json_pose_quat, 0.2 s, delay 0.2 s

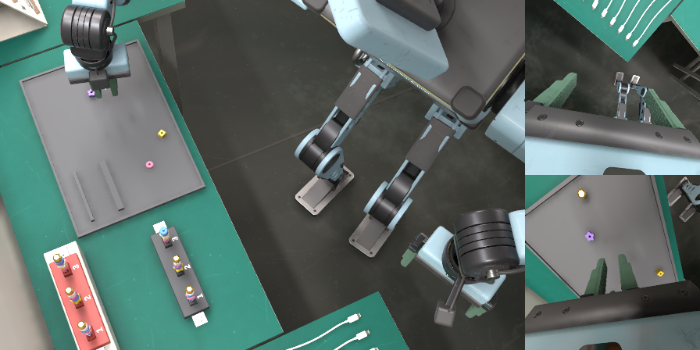R 466 -425 875, 0 0 -100, -77 64 0, 20. L 426 284 1056, 0 0 -100, 0 -100 0, 110. Base. Camera 833 216 2099, -32 -22 -92, -64 76 4
{"right": {"position": [0.466, -0.425, 0.875], "rotation": [0.002, -0.425, 0.905, 0.000], "gripper": 0.020}, "left": {"position": [0.426, 0.284, 1.056], "rotation": [0.000, 1.000, 0.000, 0.000], "gripper": 0.110}, "base": [0.000, 0.000, 0.000]}

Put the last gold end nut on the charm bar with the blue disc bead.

{"right": {"position": [0.429, -0.502, 0.853], "rotation": [0.001, -0.655, 0.756, 0.000]}}
